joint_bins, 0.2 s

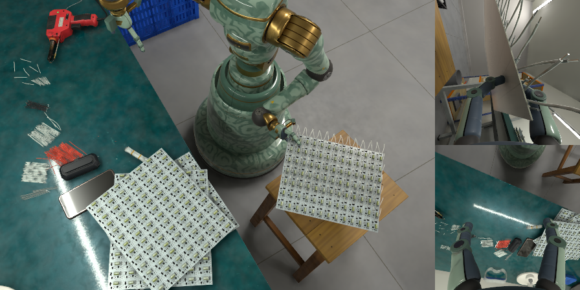R joints 154 44 -111 98 128 -102 -39, 383 -163 987, 0 0 -100, 0 100 0, 83, tips 0 -50 96, 0 49 97. L joints -22 14 -14 114 -102 -98 -79, 215 312 669, 24 93 29, -8 -28 96, 0, tips 0 3 95, 0 -7 95. Torso joints 172. Camera 777 395 1738, -35 -24 -91, -58 81 0

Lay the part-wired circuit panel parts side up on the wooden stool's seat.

128 128 128 128 128 128 128 255 128 128 128 128 128 128 130 116 135 90 129 125 161 0 128 128 128 128 128 128 129
